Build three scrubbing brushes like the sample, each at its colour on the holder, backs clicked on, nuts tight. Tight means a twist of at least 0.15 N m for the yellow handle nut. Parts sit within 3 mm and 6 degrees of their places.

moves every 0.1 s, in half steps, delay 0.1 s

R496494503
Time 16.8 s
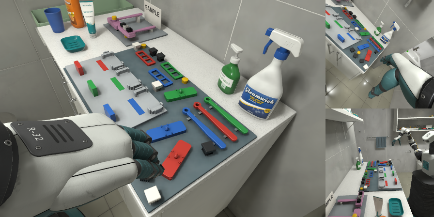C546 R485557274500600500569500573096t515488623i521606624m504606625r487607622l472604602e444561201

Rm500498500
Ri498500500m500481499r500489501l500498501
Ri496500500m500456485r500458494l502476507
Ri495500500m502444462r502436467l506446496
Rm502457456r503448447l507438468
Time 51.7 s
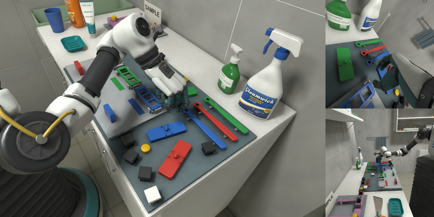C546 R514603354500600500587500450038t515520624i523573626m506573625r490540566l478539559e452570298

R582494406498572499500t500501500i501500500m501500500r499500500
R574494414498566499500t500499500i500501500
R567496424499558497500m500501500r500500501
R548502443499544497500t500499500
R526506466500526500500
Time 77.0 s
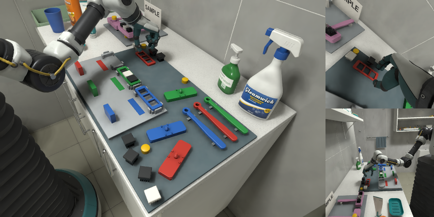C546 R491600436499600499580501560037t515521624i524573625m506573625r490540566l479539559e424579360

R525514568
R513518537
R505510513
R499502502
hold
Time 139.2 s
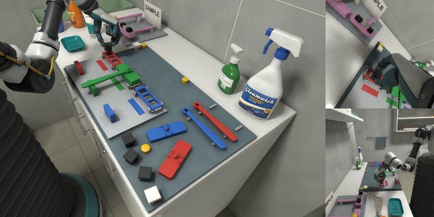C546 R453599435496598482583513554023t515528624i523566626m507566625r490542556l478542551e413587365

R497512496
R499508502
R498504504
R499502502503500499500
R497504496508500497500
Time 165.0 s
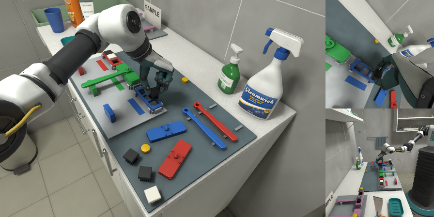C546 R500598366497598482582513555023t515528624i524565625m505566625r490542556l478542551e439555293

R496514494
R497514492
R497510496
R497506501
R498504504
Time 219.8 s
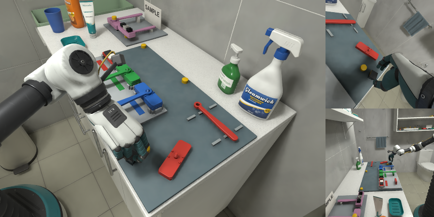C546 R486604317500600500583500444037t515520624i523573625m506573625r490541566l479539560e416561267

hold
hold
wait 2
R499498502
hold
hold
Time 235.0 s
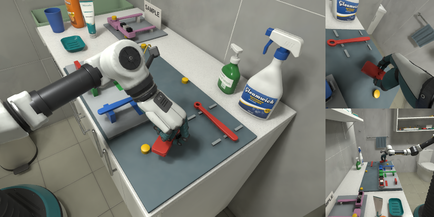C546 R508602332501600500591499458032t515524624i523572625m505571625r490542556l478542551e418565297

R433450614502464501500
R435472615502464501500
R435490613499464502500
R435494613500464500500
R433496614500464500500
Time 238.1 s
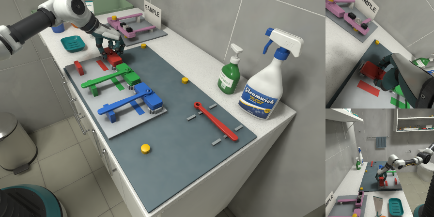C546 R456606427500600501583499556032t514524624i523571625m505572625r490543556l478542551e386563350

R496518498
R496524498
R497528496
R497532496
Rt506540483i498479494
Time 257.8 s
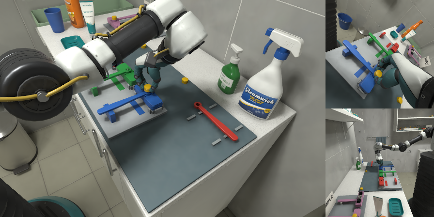C546 R495600371499600500424500565016t515531624i524562625m507564625r489543556l478542551e451552314

R496498498501556498500
R495498497499574497500
R495498497500588500500
R496498500500598500500
R496498500500604500500
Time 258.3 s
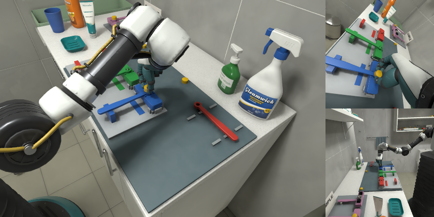C546 R495600370500600500473500596016t515531624i524561625m507564625r489543556l478542551e446568301

R493498501500606500500
R495498502500608500500
R495498502498606499500
R495498502498606499500
R495498502498606499500
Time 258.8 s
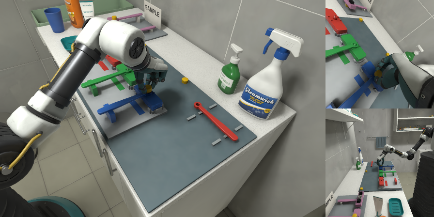C546 R495600371499600500561500579016t514531624i524561625m507564625r489543556l478542551e430581299

R497498501498606499500t503515495i498495498m499491496
R497498501498606499500
R496498503498606499500
R496498503498606499500
R496498503498606499500
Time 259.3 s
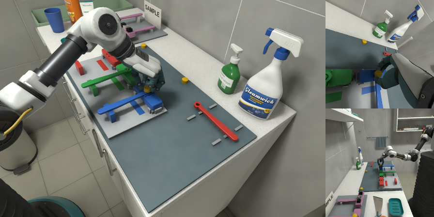C546 R495600371499600502600501498016t515532624i523562625m506563624r489543556l478542551e418579314

R497498501497606501500
R497496501497598501500
R497496501497588501500
R497496501498578499500
R497496501500562500500t501515496m500492498
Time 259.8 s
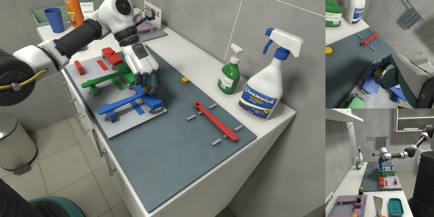C546 R495600371500600500563500422016t516532624i523562625m506563624r489543556l478542551e424561330

R497496501500546500500
R496496500500526500500
hold
hold
hold
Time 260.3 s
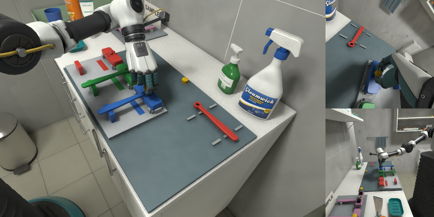C546 R495600371500600500538500408016t515532624i523563625m506564625r489543556l478542551e430547336

hold
Rt500507498i500497499m500495498
Rt500500499i500499500m500499500
Rt500498500i500502500m500502500
Rt500496500i500504500m500504500
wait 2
Rt500498500r500499502l500499501
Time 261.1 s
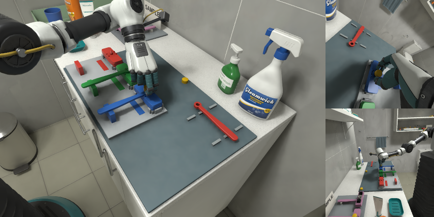C546 R495600372500600500539500408024t515528624i524567625m506568625r489543556l478542551e430547336

Rt500498500r501497503l501498505
Ri500501500r500498506l500499504
Rr500499504l501498504
R497492496500492500500l500499504
R497486496500476500500r500500502l501499504
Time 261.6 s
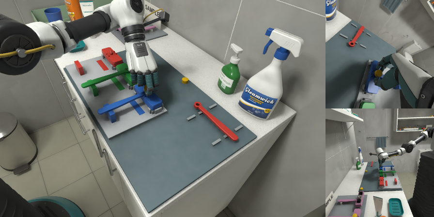C546 R495600372500600500539500408027t515526624i524568625m506568625r490540561l478539555e430547336

R495486496500454500500r500500502
R495490497500430500500t500499500r500500502
R496496498500414500500r500500502l500500501
R496498498500404500500r500500502
R496496498500398500500r500500502
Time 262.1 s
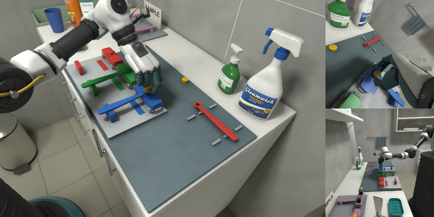C546 R495598371500600500581500442028t515526624i524568625m506569625r490540564l479539559e423564328

R496496498501392498500
R499496497501392498500
R499496497500392500500
R498496499500394500500
R497496501502392501500
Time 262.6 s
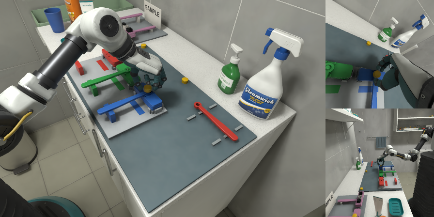C546 R495598371499600500595501532028t515525624i524568625m506569625r490540566l478539559e419580312

R497496501502392501500
R498496499500392500500
R498496499500392500500
R498494499501392503500
R496494498501394503500
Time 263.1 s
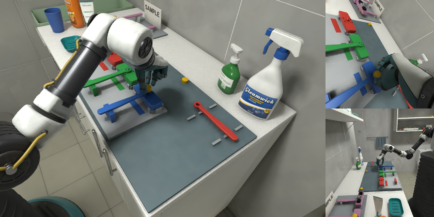C546 R495598371500600499528501596028t515525624i524568625m506569625r490540566l478539559e434579298

R498494499501392503500
R498496499501398503500
R498494499502408501500
R496494498500416500500
R496494500500430500500
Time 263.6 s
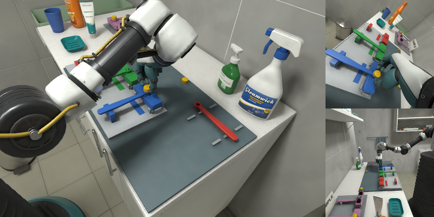C546 R495598371500600500443500582028t515525624i524568625m506569625r490540566l478539559e448563305

R496492498500446500500
R496494498500464500500
hold
R496496498500496500500
hold
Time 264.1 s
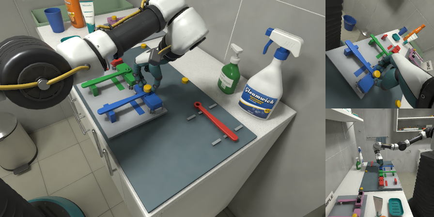C546 R495598371500600500418500558028t515525624i524568625m506569625r490540566l478539559e452548316

hold
hold
R495496497t500503500i500497500m500495500
R493496496501500498500
Ri500497500
R495498496t500503501i500496501m500495500
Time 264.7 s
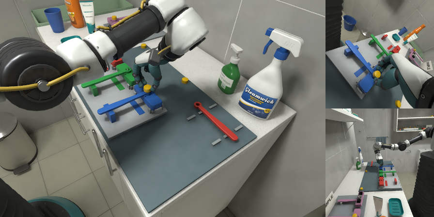C546 R495598371500600500418500558023t515527624i524566625m506565625r490540566l478539559e452549316

hold
R496500498t500501500i500496500m501500500
R496502498t501505498i499499499m500497498
R496502498498502499500t501512496i499496498m500494497r500500497l501501498
R496502498498516499500t502519494i498494497m499491496
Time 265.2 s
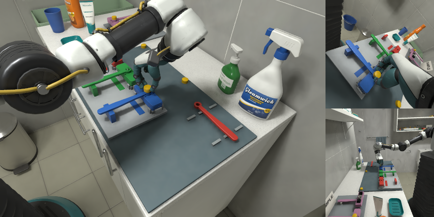C546 R495599371500600500418500558019t515529624i524562626m506563625r490540566l478539559e451550315

R496500498500534500500i499492497r500500497l501501497
R496500498500558500500t502518494m500490496r500500497
R496500498500576500500l500500498
R496502498500590500500r500500497l500500498
R496502498500600500500r500500497l500500498
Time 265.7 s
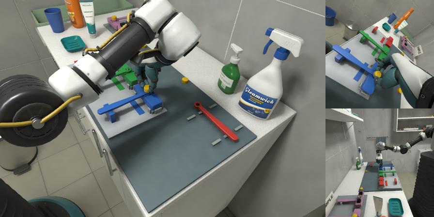C546 R495599371500600499445501583016t515531624i524562625m506562625r490540561l479540556e449562306

R494502499500606500500
R494502499500608500500r500501497l500501498
R496502500500610500500
R496502500500608500500
R496502500498608499500r500501499l500501498
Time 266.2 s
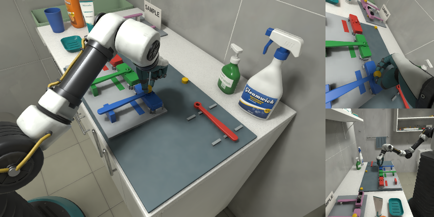C546 R495599371499600500533501594016t515531623i524562624m506563625r490541558l478541553e435579297

R494502499498610499500
R494502499498608499500
R496502500498608499500r500501499
R496502500498608499500
R496502500498608499500
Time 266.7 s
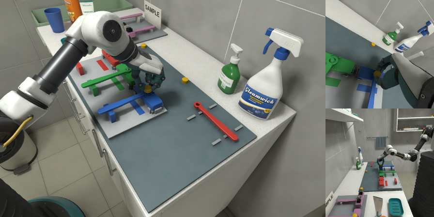C546 R495599371499600500596501528016t515531623i524562625m506563625r490542556l478542551e419580311

R496502500498606499500
R496500500498610499500
R496500500500606500500
R496500500500598500500
R494500499499584502500
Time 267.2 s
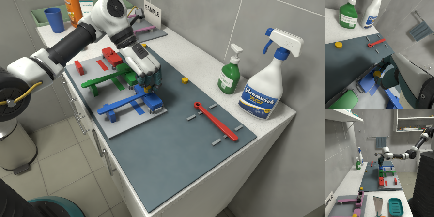C546 R495599371500600501579501438016t515531623i524562625m506563625r490542556l478542551e422566327

R495500497499566502500
R495500497499544502500
R495500497500522500500
hold
hold
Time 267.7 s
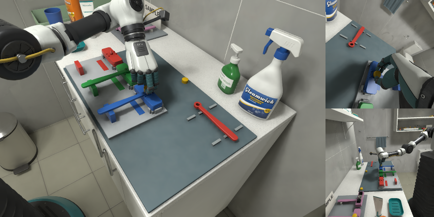C546 R495599371500600500539500408016t515531623i524562625m507563625r490542556l478542551e430549335

Rt502515496i499494499m499491497r499501500
Rt501506499i499498500m500496499r500501500
R496500500t500499500i500501500m500501500r500499500
Rt500497500i500503500m500503500r500499500
Rt500497500i500503500m500504500
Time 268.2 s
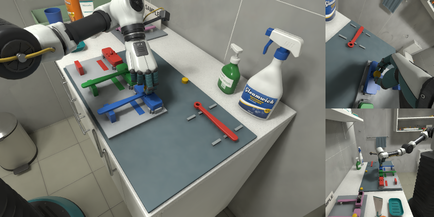C546 R495599371500600501538501408018t515530624i524562625m506563625r490543556l478542551e430549335

hold
hold
hold
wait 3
R496494498500486500500
R496490498500470500500
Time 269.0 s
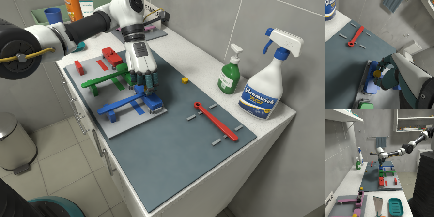C546 R495599371500600501539501408024t515527624i524566625m506567625r490542556l478542551e430549335

R496492498500446500500r500500501l500500501
R496494498500426500500i500501500m500501500r500500502l500499502
R496498498500410500500t500499500i500502500r500499504l500499503
R496498498500400500500r500499503
R496496498501396498500r500497504l501498503
